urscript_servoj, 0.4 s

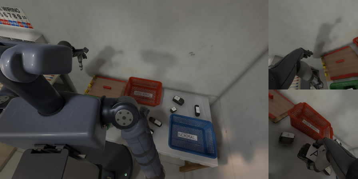R joints -41 23 3 124 -3 -51 40, 291 -328 840, 0 0 -100, 94 -34 0, 50, tips 15 14 124, 24 79 125, 6 78 125, -10 40 60, -21 40 54. L joints 66 30 -58 113 41 -102 63, 541 94 1167, 0 0 -100, -100 0 0, 96, tips 15 12 123, 21 -106 124, 4 -106 125, -13 -107 122, -28 -104 102. Torso joints 840. Base. Camera -150 -250 1780, 60 -2 -80, -1 -100 2
servoj([-0.7092, 0.4030, 0.0535, 2.1605, -0.0530, -0.8969, 0.6904]) # right
rq_move(122) # right
set_thumb([0.015, 0.014, 0.124]) # right
set_index([0.024, 0.079, 0.125]) # right
set_middle([0.006, 0.078, 0.125]) # right
set_ring([-0.010, 0.040, 0.060]) # right
set_little([-0.021, 0.040, 0.054]) # right
servoj([1.1597, 0.5217, -1.0061, 1.9775, 0.7229, -1.7758, 1.0937]) # left
rq_move(0) # left
set_thumb([0.015, 0.012, 0.123]) # left
set_index([0.021, -0.106, 0.124]) # left
set_middle([0.004, -0.106, 0.125]) # left
set_ring([-0.013, -0.107, 0.122]) # left
set_little([-0.028, -0.104, 0.102]) # left
set_torso([0.840])
set_base([0.000, 0.000, 0.0000])

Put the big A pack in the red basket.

servoj([-0.5189, 0.4771, 0.0346, 2.3004, 0.0649, -1.1999, 0.6417]) # right
rq_move(161) # right
set_thumb([0.016, 0.032, 0.121]) # right
set_index([0.023, 0.071, 0.124]) # right
set_middle([0.006, 0.068, 0.123]) # right
set_ring([-0.010, 0.042, 0.057]) # right
set_little([-0.021, 0.041, 0.052]) # right
servoj([1.1599, 0.5213, -1.0062, 1.9756, 0.7229, -1.7749, 1.0928]) # left
set_base([0.000, 0.000, 0.0002])
